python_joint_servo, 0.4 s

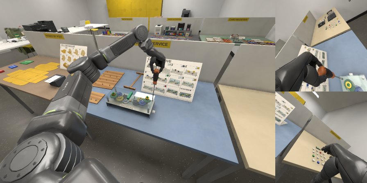R joints -31 63 46 131 58 -53 22, 407 -412 222, 42 2 -91, 91 4 42, 96, tips 15 -12 123, 21 106 124, 4 106 125, -13 107 122, -28 104 102. L joints 96 50 -73 70 103 -78 -30, 578 290 293, 0 1 -100, -63 78 1, 12, tips 15 -26 124, 16 -61 126, 7 -45 62, -11 -43 56, -22 -42 51. Torso joints 290. Base. Head 37 38. Camera 82 51 590, 60 47 -64, 60 -80 -3
right.servo_j([-0.542, 1.106, 0.805, 2.291, 1.008, -0.920, 0.391])
right.gripper.move(0.096)
right.move_thumb(0.015, -0.012, 0.123)
right.move_index(0.021, 0.106, 0.124)
right.move_middle(0.004, 0.106, 0.125)
right.move_ring(-0.013, 0.107, 0.122)
right.move_little(-0.028, 0.104, 0.102)
left.servo_j([1.676, 0.866, -1.267, 1.230, 1.804, -1.354, -0.517])
left.gripper.move(0.012)
left.move_thumb(0.015, -0.026, 0.124)
left.move_index(0.016, -0.061, 0.126)
left.move_middle(0.007, -0.045, 0.062)
left.move_ring(-0.011, -0.043, 0.056)
left.move_little(-0.022, -0.042, 0.051)
torso.move(0.290)
base.move(0.000, 0.000, 0.000)
head.move(0.645, 0.662)

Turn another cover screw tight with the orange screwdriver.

left.servo_j([1.744, 0.941, -1.383, 1.473, 1.490, -1.243, 0.207])
left.gripper.move(0.000)
left.move_thumb(0.016, -0.036, 0.122)
left.move_index(0.016, -0.052, 0.123)
left.move_ring(-0.011, -0.043, 0.055)
